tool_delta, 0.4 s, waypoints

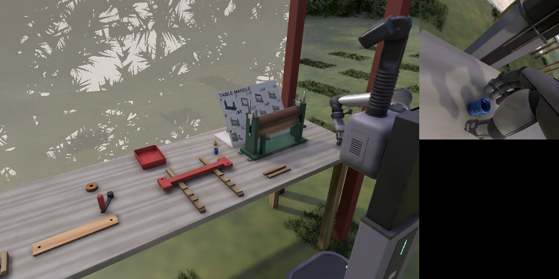R 670 744 1348, 0 100 1, 1 1 -100, 44, tips 13 10 104, 18 67 105, 3 67 105, -11 68 102. Base. Camera 771, -1 47 88, 100 3 0

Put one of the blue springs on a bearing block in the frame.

R500500500500500500475t500514500i500488500m500488500r500488500 B500500500
